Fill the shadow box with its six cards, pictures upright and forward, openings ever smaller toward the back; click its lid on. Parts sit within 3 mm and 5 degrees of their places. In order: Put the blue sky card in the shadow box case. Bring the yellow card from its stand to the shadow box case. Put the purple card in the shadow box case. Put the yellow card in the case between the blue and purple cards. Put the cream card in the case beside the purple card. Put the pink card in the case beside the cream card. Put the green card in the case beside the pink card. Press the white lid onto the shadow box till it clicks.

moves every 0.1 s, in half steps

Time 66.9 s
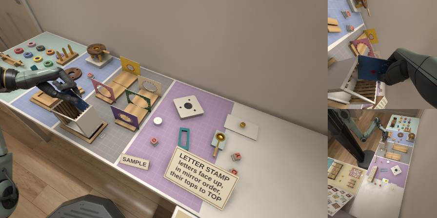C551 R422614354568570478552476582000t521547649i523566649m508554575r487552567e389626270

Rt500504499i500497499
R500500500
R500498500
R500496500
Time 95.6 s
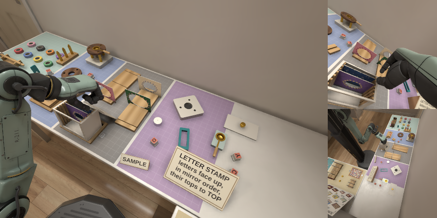C551 R437616348505600507560492580006t520539649i521574650m508553589r487548579e398626266

R534504493518502527500
R532506495518502527500
R530508493518502527500
R524514494514502521500
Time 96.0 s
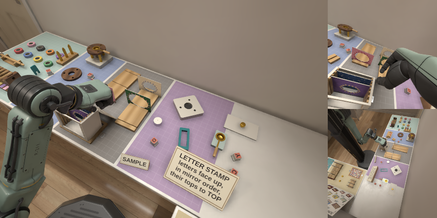C551 R444617347485597520562493578006t520539649i521574650m508553589r487548579e399626263

R518520496509502515500
R508520497
R502516500
R498510500
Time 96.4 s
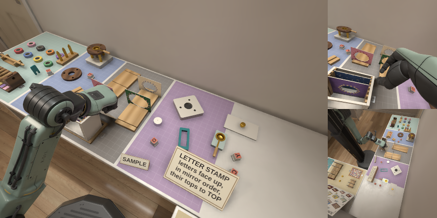C551 R445621347481595523563494578006t520539649i521574650m508553589r487548579e398627260

R500506500502500500500
hold
hold
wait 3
R500506502
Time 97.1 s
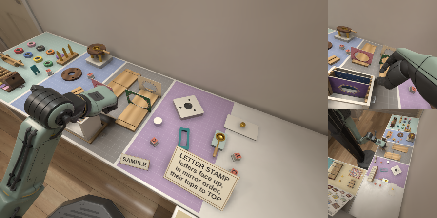C551 R445622347481595523563494578006t520539649i521574650m508553589r487548579e397627259

R500512502498500498500
R500518502
R500522502
R500520500
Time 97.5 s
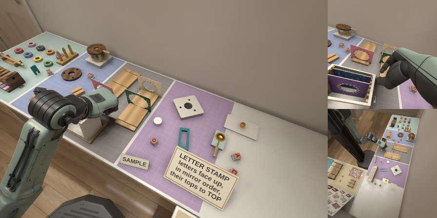C551 R445625347481596522563494578006t520539649i521574650m508553589r487548579e396627257

R500516500
R502510502
R504502506
R507498509
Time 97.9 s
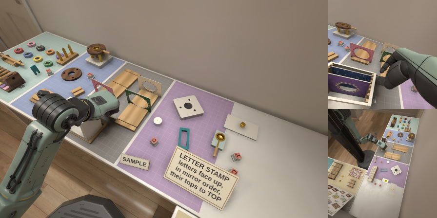C551 R446628348481596523563494578006t520539649i521574650m508553589r487548579e395627257

R509498513
R511498517
R514498519
R516498519
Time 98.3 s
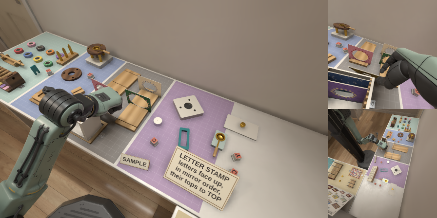C551 R448627351481596522563494578006t520539649i521574650m508553589r487548579e398627260

R516498519
R513498517
R509498515
R507500511
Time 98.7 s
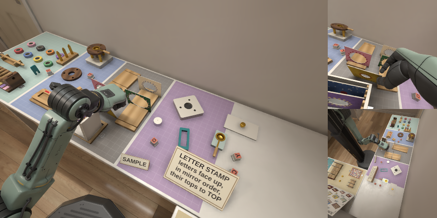C551 R451627355481596522563494578006t520539649i521574650m508553589r487548579e401626264

R505500508
hold
hold
hold
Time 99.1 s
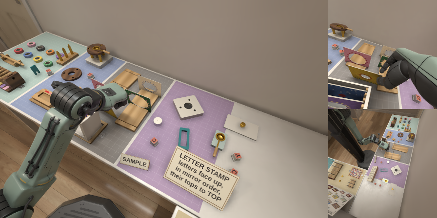C551 R451627356481596523563494578006t520539649i521574650m508553589r487548579e402626264

hold
hold
R498500502498502494500
R494498504493502491500
R491498509489502485500
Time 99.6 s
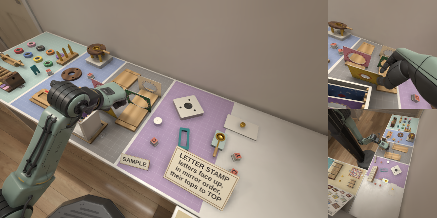C551 R451627356485597520563493577006t520539649i521574650m508553589r487548579e401626265

R487500513484502479500
R485500515482500475500
R483500515482500471500
R483500515480502472500
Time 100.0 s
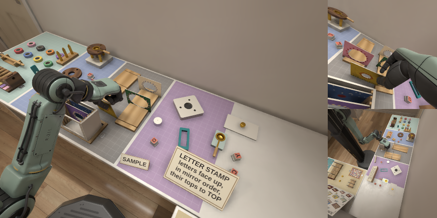C551 R449627359503600508563492578006t520539649i521574650m508553589r487548579e400626268

R483500515480502472500
R483500515482502471500
R481502516480502474500
R481502516480502474500
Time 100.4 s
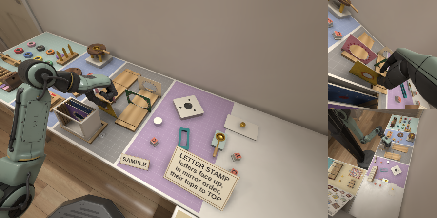C551 R446627361524597493562490578006t520539649i521574650m508553589r487548579e398625273

R483502517480502472500
R483502515480502472500
R483502515482502471500
R485504515482502471500
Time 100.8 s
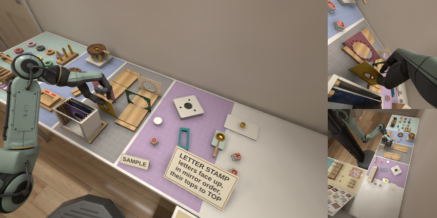C551 R443627364544587478561489578006t520539649i521574650m508553589r487548579e396624278

R483504515480502474500
R483504515480502474500
R485504515480502474500
R489504511482500475500
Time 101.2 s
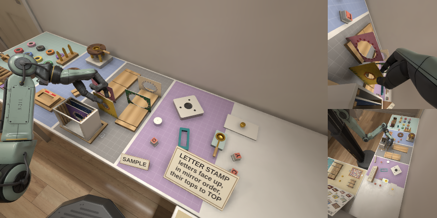C551 R440627367560572465560488579006t520539649i521574650m508553589r487548579e392623283

R493504507486500479500
R496504502491502485500
R498502500493502491500
R500500500496500496500
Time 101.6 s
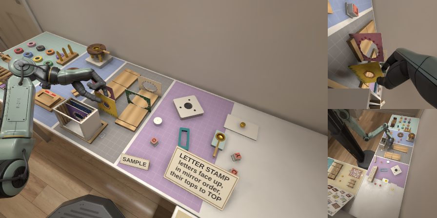C551 R440627368568560459559487579006t520539649i521574650m508553589r487548579e391622285

hold
hold
Rt500501500i500499500
Rt500505500i500496500
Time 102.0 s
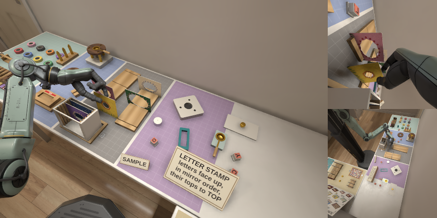C551 R440627368569560459559488580005t520539649i521574650m508553589r487548579e391622285

hold
Rt500504500i500496500
Rt500504500i501496500
Rt500504500i501496500
